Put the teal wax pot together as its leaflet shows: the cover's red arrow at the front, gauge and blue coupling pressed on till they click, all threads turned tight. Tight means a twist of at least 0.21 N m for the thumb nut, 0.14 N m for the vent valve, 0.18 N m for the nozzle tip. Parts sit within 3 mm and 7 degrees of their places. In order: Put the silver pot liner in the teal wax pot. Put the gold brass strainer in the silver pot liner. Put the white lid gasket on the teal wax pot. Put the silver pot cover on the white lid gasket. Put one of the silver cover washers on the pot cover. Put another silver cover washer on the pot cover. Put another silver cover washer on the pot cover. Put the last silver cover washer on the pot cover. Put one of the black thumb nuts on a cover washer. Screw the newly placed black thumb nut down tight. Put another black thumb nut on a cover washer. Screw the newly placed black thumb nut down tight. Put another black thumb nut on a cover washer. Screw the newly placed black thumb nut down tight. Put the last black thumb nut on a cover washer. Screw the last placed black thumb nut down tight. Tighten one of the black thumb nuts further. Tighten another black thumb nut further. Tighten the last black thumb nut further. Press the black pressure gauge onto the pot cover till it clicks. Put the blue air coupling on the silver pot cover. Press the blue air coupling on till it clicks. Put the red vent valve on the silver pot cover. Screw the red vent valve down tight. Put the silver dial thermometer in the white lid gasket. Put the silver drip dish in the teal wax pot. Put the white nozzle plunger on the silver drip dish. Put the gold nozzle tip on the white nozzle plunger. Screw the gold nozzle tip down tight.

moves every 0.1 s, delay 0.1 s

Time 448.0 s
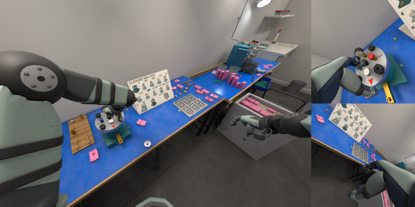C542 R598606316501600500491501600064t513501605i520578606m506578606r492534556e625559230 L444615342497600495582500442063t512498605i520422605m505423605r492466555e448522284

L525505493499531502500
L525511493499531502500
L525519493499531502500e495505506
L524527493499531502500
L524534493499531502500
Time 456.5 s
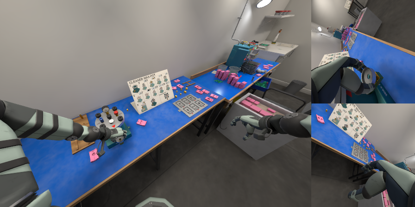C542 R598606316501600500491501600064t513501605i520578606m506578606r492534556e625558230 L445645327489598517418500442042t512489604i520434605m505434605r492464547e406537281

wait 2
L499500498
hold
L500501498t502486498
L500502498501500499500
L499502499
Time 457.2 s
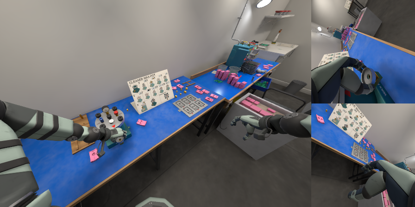C542 R598606316501600500491501600064t513501605i520578606m506578606r492534556e625559230 L445646327489598517418500442042t511489604i520434605m505434605r492464547e405538282

L499502499
hold
hold
hold
L500502499
L499505499
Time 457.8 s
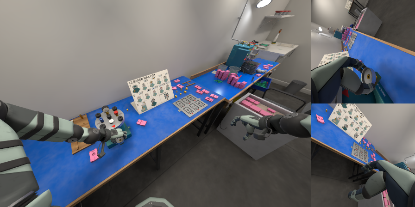C542 R598606316501600500491501600064t513501605i520578606m506578606r492534556e625559230 L445647326490598517418502442042t512488604i520434605m505434605r492464547e405539282

L499507499
L500507499
L500505499
L499503499
hold
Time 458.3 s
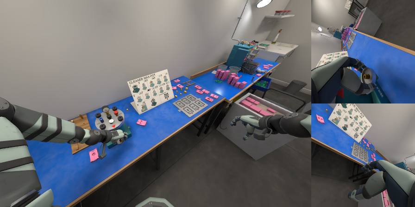C542 R598606316501600500491501600064t513501605i520578606m506578606r492534556e625559230 L445651326490598517418501442042t512488604i520434605m505434605r492464547e404542284

hold
Lt500493500i500503500m500504500
Lt500501500i500501500m500501500
Li500499500m500499500
L499501499
Lt501500500i500499500m500499500
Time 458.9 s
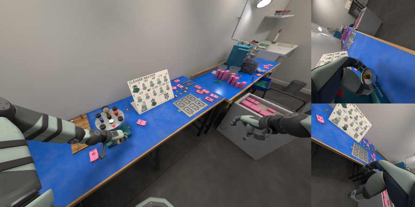C542 R598606316501600500491501600064t513501605i520578606m506578606r492534556e625559230 L445651326490598517418501442045t512490604i520433605m505433606r492464547e404542284

Lt500501500i500499500m500499500
Lt500505500i500495500m500494500
L500499499t500506500i500494500r500501504
Lt500504500
Lt500501500i500498500r500500505
Lr500501505
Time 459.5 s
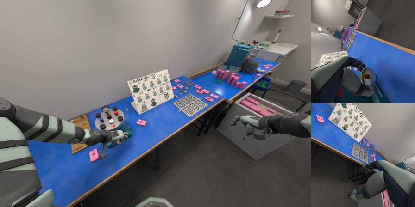C542 R598606316501600500491501600064t513501605i520578606m506578606r492534556e625559230 L445651326490598517418502442055t512495604i520427605m505428606r492465550e404542284

hold
Lr500501503
hold
hold
L499497499
L499493499
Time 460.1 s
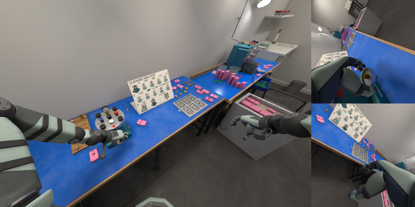C542 R598606316501600500491501600064t513501605i520578606m506578606r492534556e625559230 L445651326490598517418502442055t512495604i520427605m505427606r492466555e404542284

L499488498
L498485497
L498483497
L498484498
L498487499
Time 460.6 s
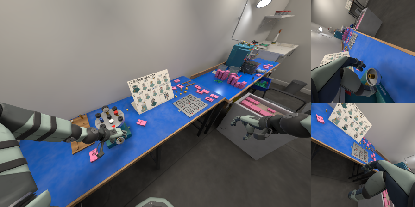C542 R598606316501600500491501600064t513501605i520578606m506578606r492534556e625559230 L445645326490598517418502442055t512495604i520427605m505427606r492466555e404537280

L498492499
L499496499
hold
hold
L499492499t500498500i500502500m500502500
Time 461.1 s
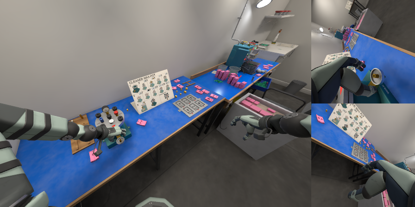C542 R598606316501600500491501600064t513501605i520578606m506578606r492534556e625558230 L444641326490598517418502442055t512495604i520427605m505427606r492466555e405534277

L497482499500499500500t500494500i500506500m500505500
L492470500499495500500t500491500i500509500m500509500
L486461502499490500500t500489500i500511500m500511500
L476460505499484499500t500489500i500511500m500511500
L466465508498477498500t501491499i499505500m500505499r500500499
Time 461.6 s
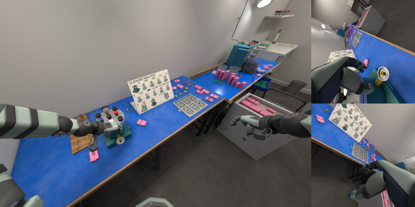C542 R598606316501600500491501600064t513501605i520578606m506578606r492534556e625559230 L441629326489598516423501436040t512487604i520435605m505435606r492466555e407525268

L458473510498473498500t500502500i500501500r499500500
L454479511498470498500t500501500i500502500m501502500r500500501e510488487
L453486511498469497500t500499500r500500501e522487500
L453489512499468497500t501484497i499508498m500507498r500500499e530488511
L453491512499468497500t500499500i500501500m500501500r500500499e531492518
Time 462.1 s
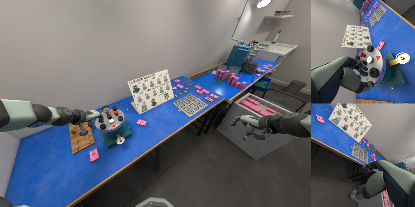C542 R598606316502600500491501600064t513501605i520578606m506578606r492534556e625558230 L418615332488599505465501406028t513482604i520442605m505442605r492466556e413516258

L452492511500468497500t500499500i500501500m500501500e523497519
L453493511501468496500t500505501i501497501m500497501r500500501e510502515
L451493510501467496500e501506513
L451493510501468497500
L452492510502468497500i500499500
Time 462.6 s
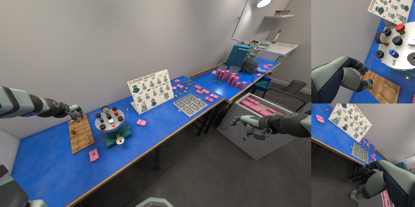C542 R598606316501600500491501600064t513501605i520578606m506578606r492534556e625559230 L392610338494600499527500404023t513478604i520443605m505443605r492466556e421515266

L454493510502469497500
L458494509502472497500
L469495506501479498500
L480496503501486499500
L490498500501493500500
